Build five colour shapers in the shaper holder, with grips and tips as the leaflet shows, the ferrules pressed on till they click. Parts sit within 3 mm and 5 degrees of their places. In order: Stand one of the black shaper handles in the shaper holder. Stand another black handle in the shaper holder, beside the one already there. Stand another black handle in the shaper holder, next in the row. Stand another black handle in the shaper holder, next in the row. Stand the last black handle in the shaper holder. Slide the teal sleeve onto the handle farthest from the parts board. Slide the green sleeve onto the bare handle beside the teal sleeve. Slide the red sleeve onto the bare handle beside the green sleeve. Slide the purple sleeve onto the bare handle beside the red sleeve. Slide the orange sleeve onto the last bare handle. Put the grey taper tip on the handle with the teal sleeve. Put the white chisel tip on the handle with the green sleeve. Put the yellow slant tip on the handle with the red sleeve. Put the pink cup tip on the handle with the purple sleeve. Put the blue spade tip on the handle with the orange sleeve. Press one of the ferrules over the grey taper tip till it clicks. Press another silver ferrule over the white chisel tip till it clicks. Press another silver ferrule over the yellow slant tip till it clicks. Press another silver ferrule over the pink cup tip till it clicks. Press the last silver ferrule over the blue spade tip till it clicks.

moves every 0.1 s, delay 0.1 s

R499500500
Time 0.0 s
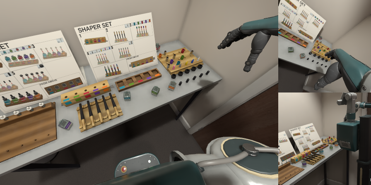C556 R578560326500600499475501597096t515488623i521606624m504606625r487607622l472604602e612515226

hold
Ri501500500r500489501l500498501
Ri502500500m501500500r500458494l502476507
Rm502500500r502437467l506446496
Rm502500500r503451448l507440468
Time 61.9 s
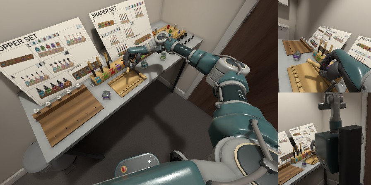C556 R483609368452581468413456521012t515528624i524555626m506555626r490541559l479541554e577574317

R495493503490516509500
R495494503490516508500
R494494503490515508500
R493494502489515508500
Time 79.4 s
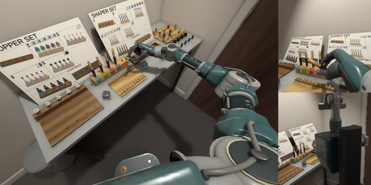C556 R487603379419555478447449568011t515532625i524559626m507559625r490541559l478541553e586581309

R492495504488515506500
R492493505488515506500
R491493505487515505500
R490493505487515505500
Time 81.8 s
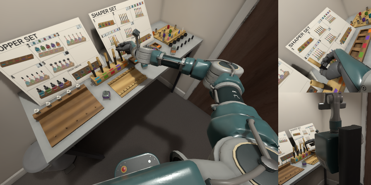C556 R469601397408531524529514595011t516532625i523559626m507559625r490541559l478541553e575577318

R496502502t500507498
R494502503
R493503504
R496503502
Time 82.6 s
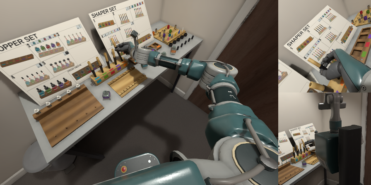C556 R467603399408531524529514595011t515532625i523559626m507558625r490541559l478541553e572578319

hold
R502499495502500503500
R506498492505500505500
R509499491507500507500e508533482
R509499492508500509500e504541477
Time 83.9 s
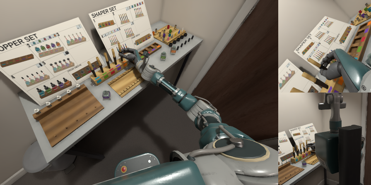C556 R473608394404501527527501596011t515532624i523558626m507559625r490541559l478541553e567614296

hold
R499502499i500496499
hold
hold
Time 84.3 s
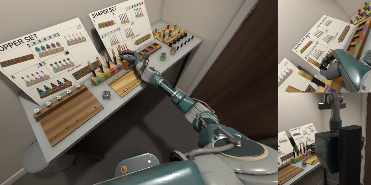C556 R473611394404501527527500596011t516532624i523559626m507559625r490541559l478541553e566616295

hold
Rt500504499i500498499m500499499
R499500499499500500500t500499500i499500500m500499500
Ri500501500m500501500
Rt500498500i500502500m500502500
Rt500498500i500503500m500503500
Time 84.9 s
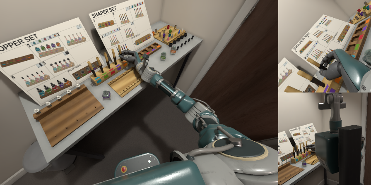C556 R473611394404501527527501596013t516531625i524560626m507559625r490541559l478541553e566615295

Rt500497500i500503500m500503500
Rt500494500i500507500m500507500r500500502l500499502
R502499498t499497500r500498503l500499504
R510499495r500498503
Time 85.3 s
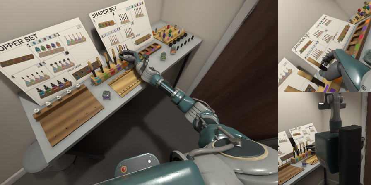C556 R473611394404501527527501596021t516527625i524564626m507564625r490541560l478541554e566615295

R519498493501500499500r500499503l501499504
R520497493500499494500t500498500i500502500m499502500
R515495495499498488500r500500502
R513493496498497483500m500502500
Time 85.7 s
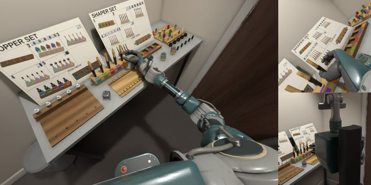C556 R479611392404504527527500596028t515526625i524569626m507568625r490539564l479539559e573613294

R515491495498497480500r500501501
R522489494497497479500r500501501
R528488491497497479500
R536486489497498479500
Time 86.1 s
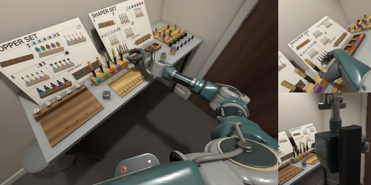C556 R485609390407529523523497597031t515524625i524570626m507570625r490540565l479539559e587591302

R541485487497498480500
R548484485497497481500
R552484484498497482500
R554485484498497483500e528458473
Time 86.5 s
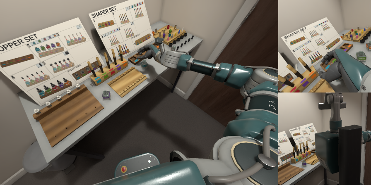C556 R502605386418555519519495598031t515524625i524570626m507570625r490540566l479539559e601567301

R554487484498497484500e525468470
R554488484498498485500
R554490484498498485500
R554492484498498486500
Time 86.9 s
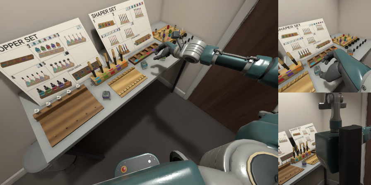C556 R526601379432572515516494599031t515524625i524570626m507570625r490540566l479539559e611554288

R555494484498497486500
R555495484498497486500
R555496485498497485500
R555498485497498485500
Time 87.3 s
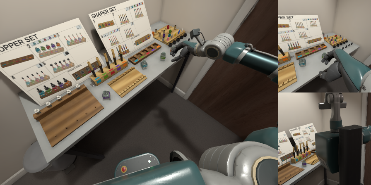C556 R549599373447584511511494599031t515524625i524570626m507570625r490540566l479539559e618553274

R555499485497498485500
R555500485498498485500e505504476
R555501485498497484500e504505478
R555503485497498484500e503504480
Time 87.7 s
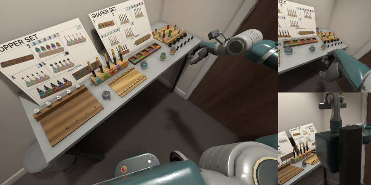C556 R572598368465593507507495600031t515524625i524570626m507570625r490540566l479539559e621553264

R555503485497498484500e502503481
R554504485497498484500
R550503486498498484500
R540502488498498487500
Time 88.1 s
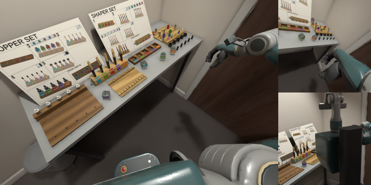C556 R595600362486599502503498600031t515524625i524570626m507570625r490540566l479539559e622555256

R529501491498499490500
R514500495
hold
hold
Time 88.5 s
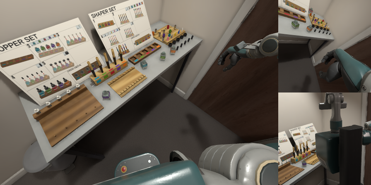C556 R609601359499600500501500600031t515524625i524570626m507570625r490540566l479539559e622554253

R499499499
hold
B500499501
B501496504
B501491508
B502486512
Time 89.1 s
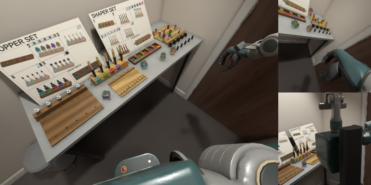C556 R609601359500600500501500600031t515524625i524570626m507570625r490540566l479539559e623554253

B502482517
B503477521
R499499500500499499500 B504473525
B505469529
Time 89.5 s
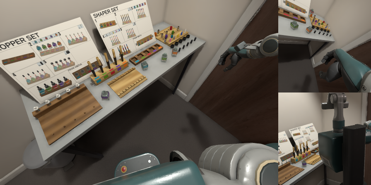C556 R609601359500600500502500600031t515524625i524570626m507570625r490540566l479539559e623554253

R499500500 B505466532
B506462536
B506459538
B507456541
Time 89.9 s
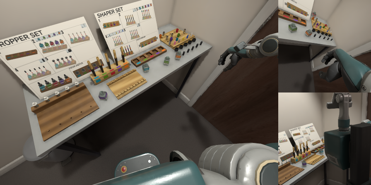C556 R609601359500600500501500600031t515524625i524570626m507570625r490540566l479539559e623554253

B507454544
B508451546
B508450547
B509448548
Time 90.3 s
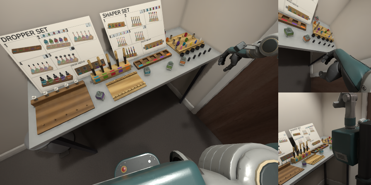C556 R609601359500600500501500600031t515524625i524570626m507570625r490540566l479539559e623554253

B509448549
B509447550
B509447550
B509447549
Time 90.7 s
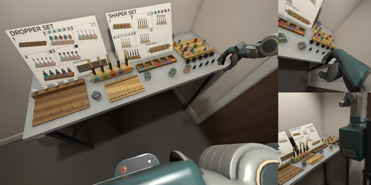C556 R609601359500600500501500600031t515524625i524570626m507570625r490540566l479539559e622554253

B508448548
B508450547
B508452546
B508454544
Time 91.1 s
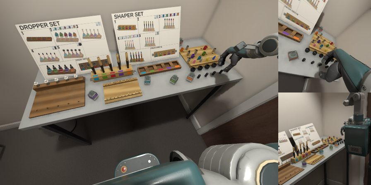C556 R609601359500600500501500600031t515524625i524570626m507570625r490540566l479539559e622554253

B507456542
B506458539
B506461536
B505465533
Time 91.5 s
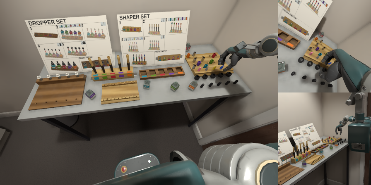C556 R609601359500600500501500600031t515524625i524570626m507570625r490540566l479539559e622554253

B505469530
B504473526
B504477521
B502481517
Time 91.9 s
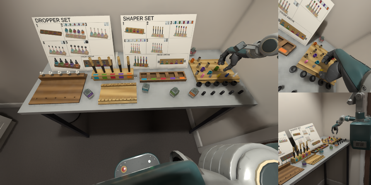C556 R609601359500600500501500600031t515524625i524570626m507570625r490540566l479539559e622554253

B502486513
B501491509
R499499498 B501496504
hold
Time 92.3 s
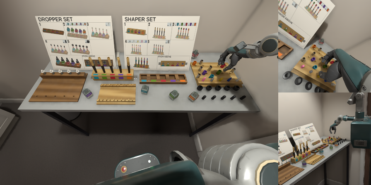C556 R608601359500600500501500600031t515524625i524570626m507570625r490540566l479539559e622554253

hold
hold
hold
hold
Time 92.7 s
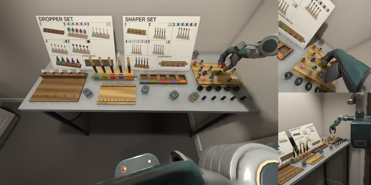C556 R609601359500600500501500600031t515524625i524570626m507570625r490540566l479539559e623554253

hold
R500509501500497500500
R500520504500494500500
R501530507500491500500
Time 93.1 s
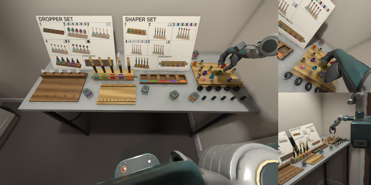C556 R609602359500600500499500600031t515524625i524570626m507570625r490540566l479539559e623554253

R500532509500490500500
R500527507500491500500
R500520505500494500500
R500510501501497500500
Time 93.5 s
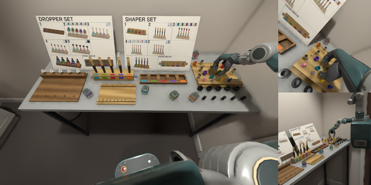C556 R609614362500600499487501599031t515524625i524570626m507570625r490540566l479539559e622554257

hold
hold
hold
hold
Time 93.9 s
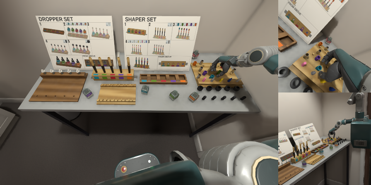C556 R610617363500600500484500599031t515524625i524570626m507570625r490540566l479539559e622554258

hold
hold
R498498499
hold
R498499499
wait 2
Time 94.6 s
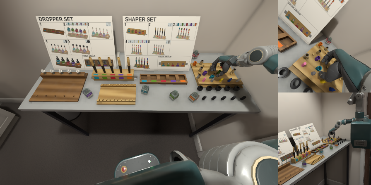C556 R609617363500600500484500599031t515524625i524570626m507570625r490540566l479539559e622554258

R499509499t500505500i500495500m500495500
R499519499t500505499i499496499m500498499
R499521499t500502500m500498500
R500515499500500500500t500502500i500498500m500499500
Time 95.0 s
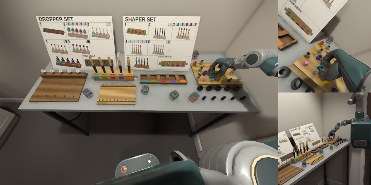C556 R609622363500600500484500599023t515528624i523566625m507567625r490540566l479539559e622554259

R499507498t500506498i500496499m500496499r500500499l500500499
Rt500501500i500501500m500499500r500500501l500500501
Rt500505499i500499499m500498499r500500499l500500499
Rt500498501i500500501m500499501r500500501l500500501
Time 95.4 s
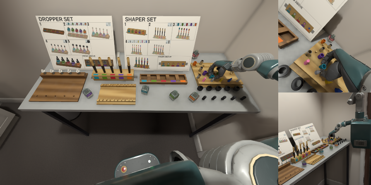C556 R609625363500600500484500599019t515531624i523564625m507565625r490540566l479539560e622554260

Rt500502501i500497501m500497501
Rt500502501i500497501m500496501
Rt500504500i500494500m500495500
Rt500501500i500494500m500500499
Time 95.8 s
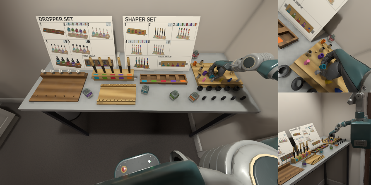C556 R609625363500600500484500599015t515532625i524562626m507562626r490540566l478539560e622554260

Rt500504499i500497499m500497499l500500499
Rt501510497i499496498m499495498r500501498l500500498
Rt501512497i499496498m499494498r500500497l501500497
R499498499t501511497i499495498r500500497
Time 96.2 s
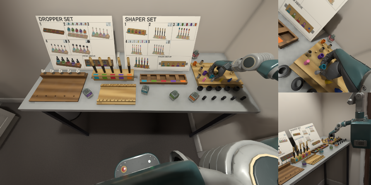C556 R609625363500600500484500599013t515533624i524560626m506562626r490541565l478539559e622554260

R499490499i499494498m500494498r500500497l501501497
R497480499r500500497
R491473499t501511497r500500497l501500498
R484471500r500500497l500500498
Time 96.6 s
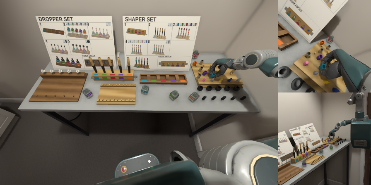C556 R609620363500600500484500599012t515534624i524560626m506561626r490540561l479540555e622554259

R471470500l500500498
R461470501t500512496r500501497l500500498
R453471501500501500500i499493498l500501498
R449473501t500513496m500493497
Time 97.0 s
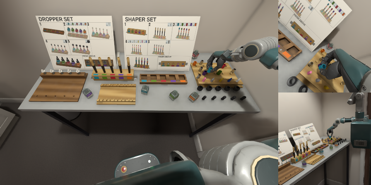C556 R597609363500600500484500599012t515534624i524560626m506561626r491541558l479540553e622553259

R447475501t501514495i498492497r499501499
R445477501r499501499l500501499
R445479501
R444481500r500501499
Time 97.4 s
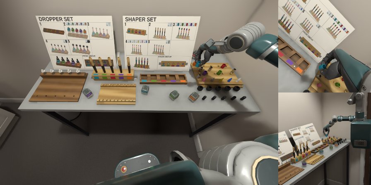C556 R576599364500600500485500599012t515534624i523560625m506561625r490542557l478541551e620553266

R444483500500500501500
R443484501
R443485501
R443485501
